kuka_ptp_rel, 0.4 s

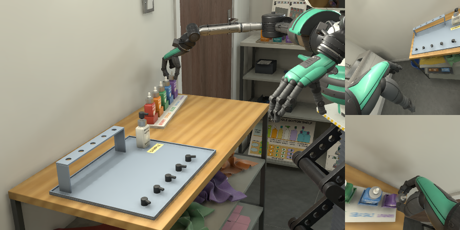R joints 76 87 -71 83 62 -60 48, 506 -621 107, 0 0 -100, 72 -69 0, 22, tips 15 28 124, 24 64 125, 6 65 126, -10 40 58, -21 40 53. L joints 1 69 47 133 80 -101 28, 370 363 275, 0 0 -100, -100 0 0, 96, tips 15 12 123, 21 -106 124, 4 -106 125, -13 -107 122, -28 -104 102. Torso joints 230. Base. Camera 797 1288 636, -14 -93 -34, -99 16 -3

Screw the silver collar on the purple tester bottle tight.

R: PTP_REL {A1 10.01, A2 -12.96, A3 -7.80, A4 -9.71, A5 -10.09, A6 -27.00, A7 37.85}
R: GRIP(7.1)
R: SET_little({little_x -0.3, little_y 1.0, little_z -0.8})
L: PTP_REL {A1 0.28, A2 0.21, A3 0.23, A4 -0.03, A5 0.34, A6 -0.21, A7 0.12}
SET_torso({t1 -1.7})
